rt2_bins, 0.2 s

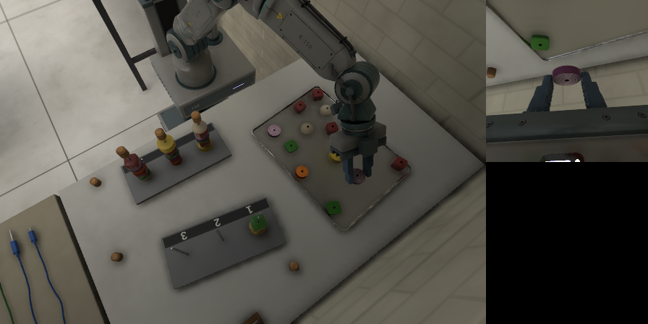R 750 134 119, 59 -10 -80, 16 99 0, 38. Base. Camera 804 -213 712, -35 20 -92, 51 86 -1

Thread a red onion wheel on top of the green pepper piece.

0 123 96 145 128 128 128 170 128 128 128
